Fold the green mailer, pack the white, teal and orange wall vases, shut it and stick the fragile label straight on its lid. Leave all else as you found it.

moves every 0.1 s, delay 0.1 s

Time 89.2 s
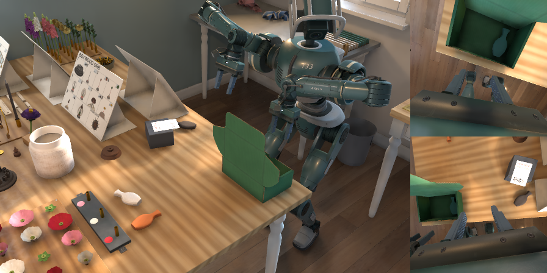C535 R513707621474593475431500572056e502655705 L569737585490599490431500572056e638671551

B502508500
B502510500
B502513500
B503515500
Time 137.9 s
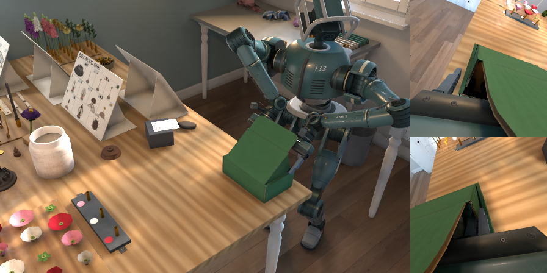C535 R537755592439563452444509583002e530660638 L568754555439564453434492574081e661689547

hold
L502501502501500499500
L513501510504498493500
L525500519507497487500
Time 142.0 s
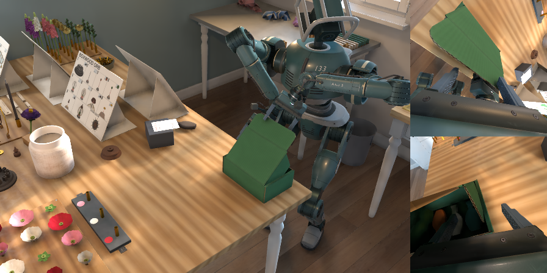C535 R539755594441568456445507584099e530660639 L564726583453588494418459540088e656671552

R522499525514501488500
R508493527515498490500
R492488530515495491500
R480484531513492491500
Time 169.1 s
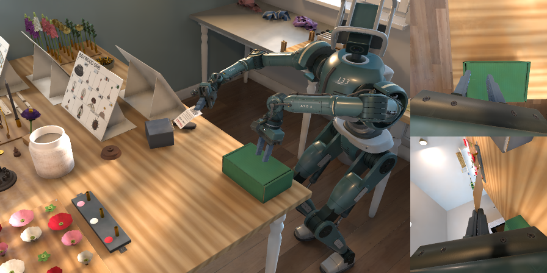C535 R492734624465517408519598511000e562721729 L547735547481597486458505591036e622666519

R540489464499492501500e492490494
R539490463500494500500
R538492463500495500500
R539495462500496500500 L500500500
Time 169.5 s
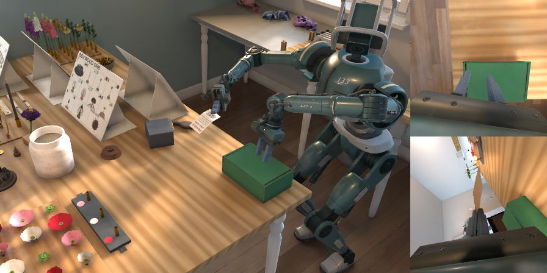C535 R507729611475516405517598512000e559717727 L547735547481597486458505591036e622666519

R539498462500497500500
R540503463
R538511466500499500500
R537517467
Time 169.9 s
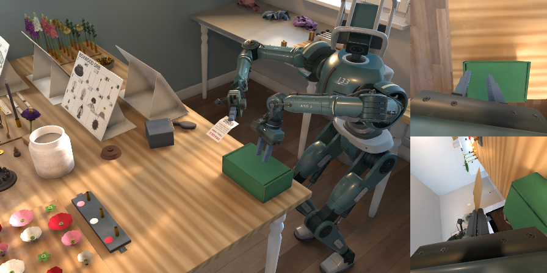C535 R524728594479515403516598512000e552703718 L547735547481597486458505591036e622666519

R536519467501500500500
R536517468e488493455
R534515471 Le500496502
R521510482
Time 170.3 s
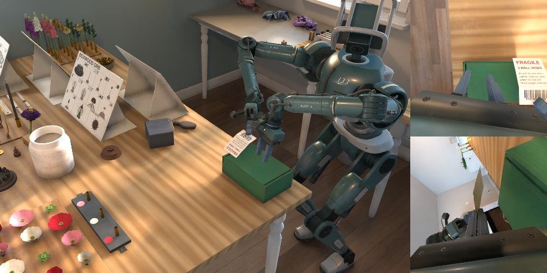C535 R540735579479515403516598512000e545695700 L547736547481597486458505591036e622666519

R510504492
R502502498
hold
hold
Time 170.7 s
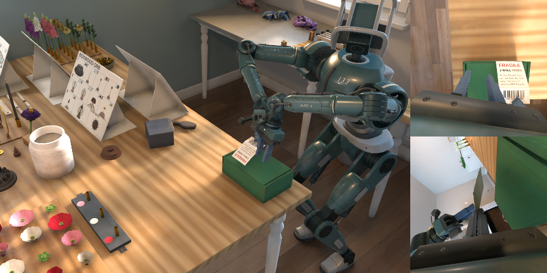C535 R546738574479516403516598512000e544696693 L547735547481597486458505591036e622665519

hold
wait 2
R500499500
hold
hold
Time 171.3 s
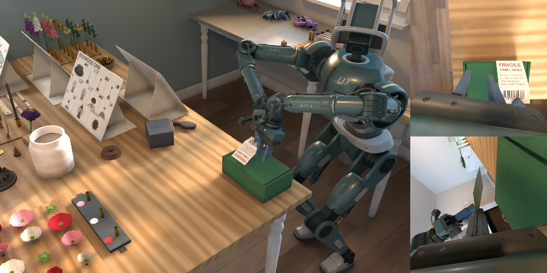C535 R546738574479516403516598512000e544696693 L547735547481597486458505591036e622665519

R499500501
hold
R500500500
R505506501
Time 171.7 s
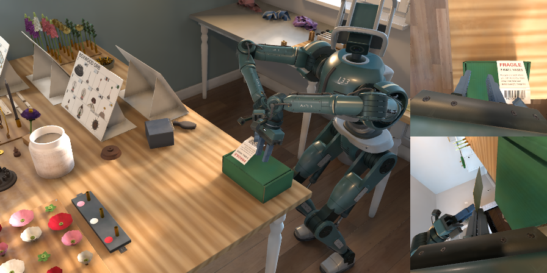C535 R545738574479516403516598512000e544696693 L547735547481597486458505591036e622665519

R513517505500499500500
R516521507
R511517506
R507513505501500499500 L494504508499499500500
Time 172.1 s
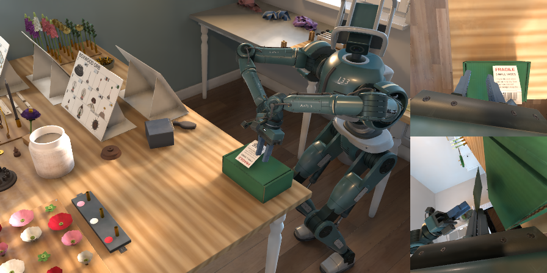C535 R550744576480516403516598512000e544700693 L547735547481597486458505591036e622665519

R506513505502500498500 L482511523
R504514504503500496500 L473517534
R504515503506500492500 L471519536500499500500
R504515503508500490500 L477525530e470512525
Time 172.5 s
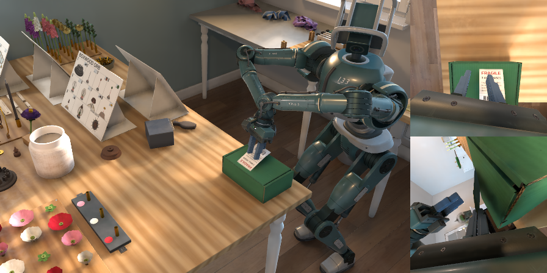C535 R553750578481520404521597516000e544703693 L539741557481597485457506590036e613667526

R504515503508500490500 L487537521e477515518
R502512502507500492500 L494537511
R501506500 L498524503
L500514500
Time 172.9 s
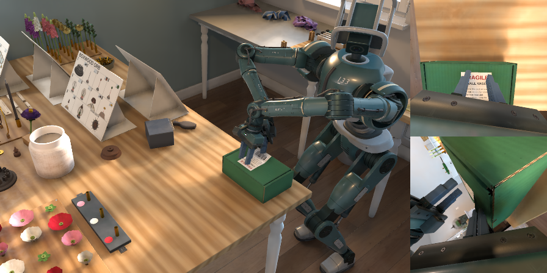C535 R554755579484532407533591526000e543699692 L533754565481597485457506590036e602673534

L501511500
L500509500
hold
hold
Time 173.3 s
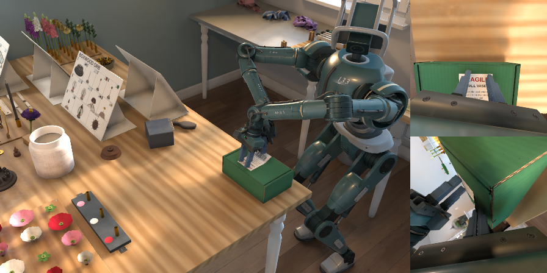C535 R554756579484532407533591526000e543699691 L533757565480597485457505590035e601675534

hold
hold
R500499500500500500514 L500505500
L500504500
L500503500
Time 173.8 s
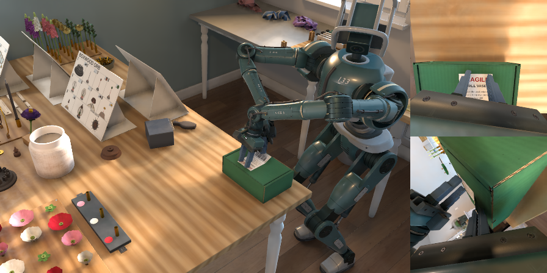C535 R554756579484533407533591526010e543699691 L533757565480597485457505590036e601676534

R503499502500499499500
R512497509504499494500
R519492518508500490500 L500501499
R510488529507501492500 L501495500
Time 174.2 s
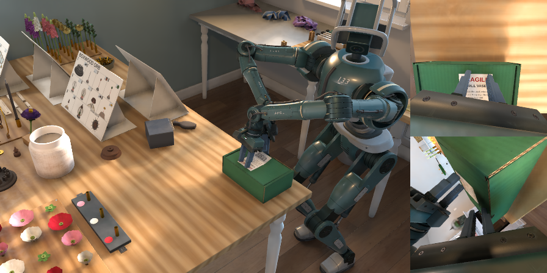C535 R557754581487537408538588530014e544697692 L533757565481597485457505590036e601676534

R497488538505501495500 L504488503
R491487543503500496500 L516489514502500498500e505489500
R491487543503500496500 L528497522503500496500e505491499
R491487543503500496500 L523508517502500497500e501497500
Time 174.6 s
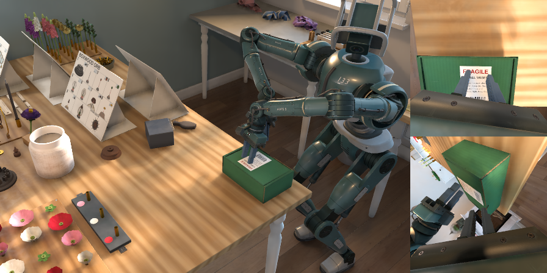C535 R557749598489544411546582535014e548686706 L538754569483598487457504590036e603673533

R491488540503500497500 L510514507
R494493525 L502512501501500499500
R498498508 L500503500
R499500500500500500500 L500493500
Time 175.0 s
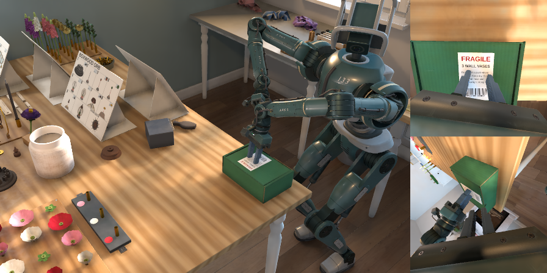C535 R555745611491547412549579537014e558680724 L543758572485598489457504590036e603673533

L503486503
L517489513501500498500
L528498521503500496500e503493501
L521508516
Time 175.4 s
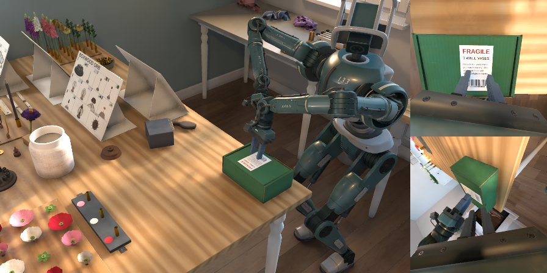C535 R554745611491547412549579537014e558681724 L548754576487599490457503590036e604671533

L508514507501500498500
L502512502
L501502499500500500500
L502481495
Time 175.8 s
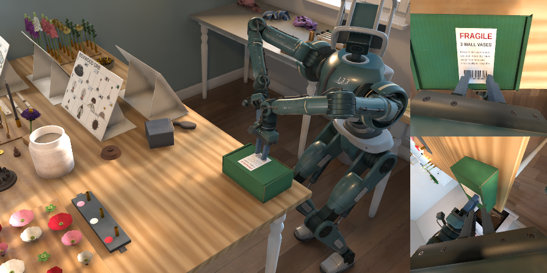C535 R554745611491547412549579537014e558681724 L551759579489599492457503590036e603672533

L504464489499500501500
L510461478498500502500e527479485
L515467469498500503500e533481480
L517471465498500503500
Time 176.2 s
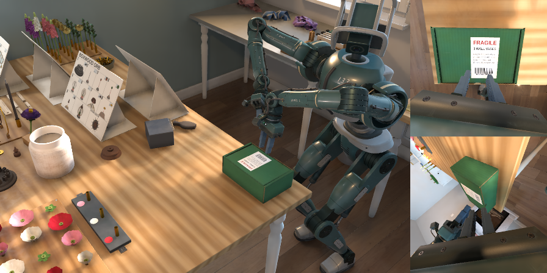C535 R554745611491547412549579537014e559681724 L555745572486599490457503590036e611666529

L517472464497500503500
L516472465497500503500
L515474468498500502500
L509484480498500501500
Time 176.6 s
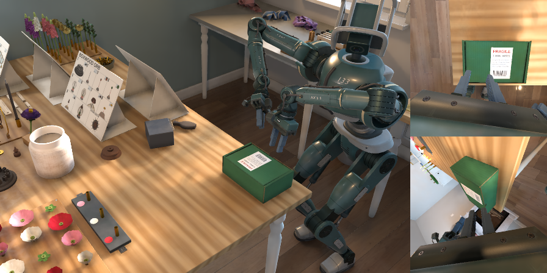C535 R554745611491547412549579537014e559681724 L563731555481597486457504590036e630661517

L503494492e508496499
L500499498
hold
hold
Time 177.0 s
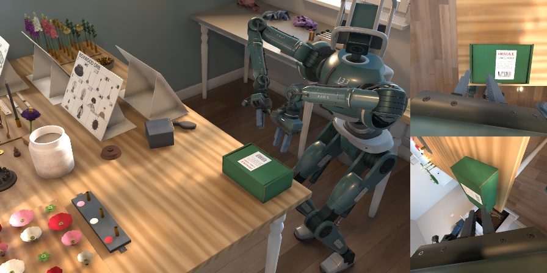C535 R554745611491547412549579537014e559681724 L563729553481597485457505590036e633660516

L500500500
hold
hold
hold
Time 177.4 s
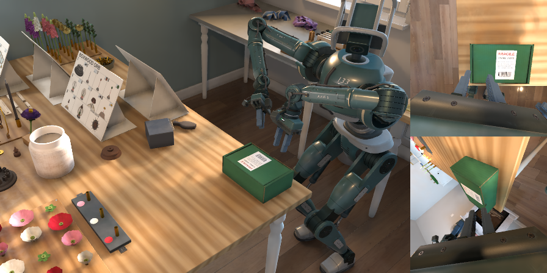C535 R554745611491547412549579537014e559681724 L563729553481597485457505590036e633660516

hold
hold
hold
hold
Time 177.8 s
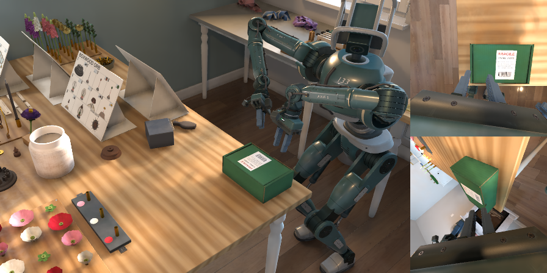C535 R554745611491547412549579537014e559681724 L563729553481597485457505590036e633660516

done
